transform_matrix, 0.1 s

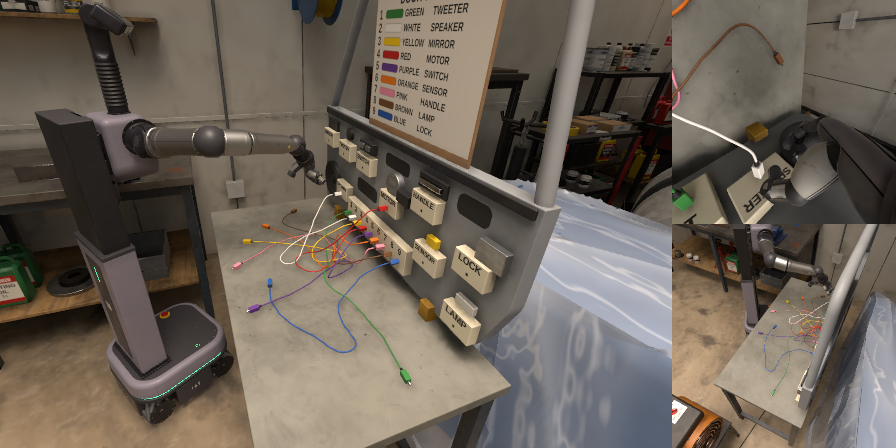R 504 -512 181, 42 -61 -67, 47 78 -42, 16, tips 14 20 90, 14 59 92, 6 37 62, -8 34 55. Base. Camera -410 -1306 673, 69 55 -48, 63 -77 3
matrix: -0.781 0.466 0.415 0.504 0.138 0.778 -0.613 -0.512 -0.608 -0.422 -0.672 0.181; gripper: 0.016; thumb: 0.014 0.020 0.090; index: 0.014 0.059 0.092; middle: 0.006 0.037 0.062; ring: -0.008 0.034 0.055
base: 0.000 0.000 0.000

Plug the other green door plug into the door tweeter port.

matrix: -0.782 0.465 0.415 0.504 0.138 0.778 -0.613 -0.512 -0.608 -0.422 -0.672 0.181; index: 0.015 0.060 0.091
base: 0.000 -0.001 -0.002
